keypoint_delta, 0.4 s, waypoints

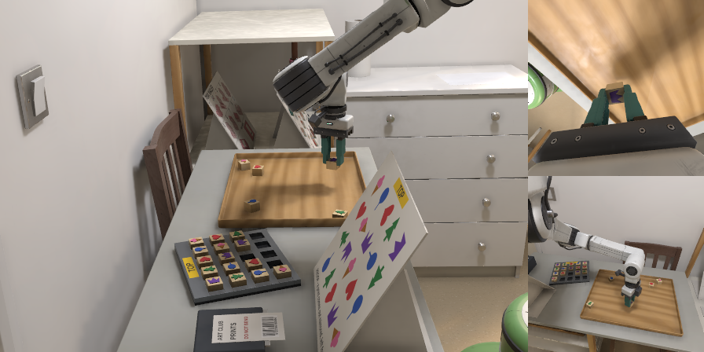R 170 569 1599, 1 100 2, -88 0 47, 29. Base. Camera 660, -1 36 93, 100 3 0

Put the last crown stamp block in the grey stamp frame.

R442437353482498530529499494 B500500500
